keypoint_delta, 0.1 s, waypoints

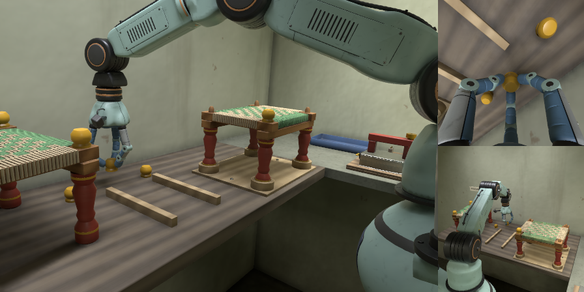R -254 253 780, 0 100 0, -88 0 47, 26, tips 0 -21 146, 18 10 145, -19 10 146. Base. Camera 322, 1 25 97, 100 -5 0

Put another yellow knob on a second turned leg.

R544471549489500507514500493t500506498i491494496m509495496 B500500500
